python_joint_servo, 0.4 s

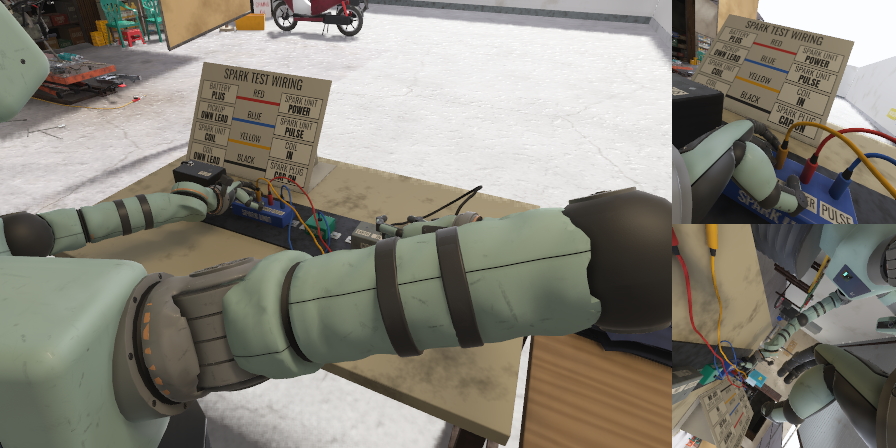R joints 69 125 -95 110 4 73 -46, 409 -425 181, 92 31 -26, -32 95 0, 36, tips 12 15 104, 18 64 105, 3 64 105. L joints 76 11 -59 52 22 -29 128, 696 -138 42, 25 -84 -48, -96 -28 0, 24, tips 14 -14 90, 14 -66 93, 5 -36 61. Torso joints 188. Base. Camera -166 -334 572, 82 2 -57, 3 -100 1
right.servo_j([1.207, 2.187, -1.661, 1.916, 0.066, 1.271, -0.804])
right.gripper.move(0.036)
right.move_thumb(0.012, 0.015, 0.104)
right.move_index(0.018, 0.064, 0.105)
right.move_middle(0.003, 0.064, 0.105)
left.servo_j([1.318, 0.191, -1.026, 0.913, 0.387, -0.508, 2.241])
left.gripper.move(0.024)
left.move_thumb(0.014, -0.014, 0.090)
left.move_index(0.014, -0.066, 0.093)
left.move_middle(0.005, -0.036, 0.061)
torso.move(0.188)
base.move(0.000, 0.000, 0.000)

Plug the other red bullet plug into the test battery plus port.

right.move_thumb(0.012, 0.014, 0.104)
left.servo_j([1.309, 0.205, -1.015, 0.939, 0.385, -0.523, 2.245])
left.gripper.move(0.020)
left.move_thumb(0.014, -0.017, 0.090)
left.move_index(0.014, -0.061, 0.092)
left.move_middle(0.005, -0.036, 0.063)
